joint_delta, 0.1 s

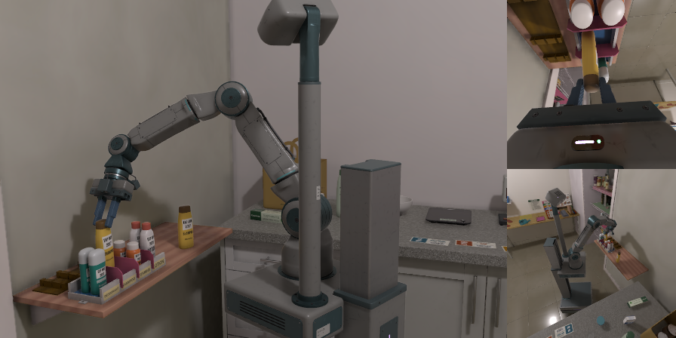R joints -15 30 27 92 22 55 -88, 455 405 1111, -22 48 -85, -91 -41 0, 29. Torso joints 572. Base. Camera -866 1088 1501, 71 -68 -17, -69 -72 -2

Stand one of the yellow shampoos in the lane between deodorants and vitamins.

R503512503507503490488492 B500500500
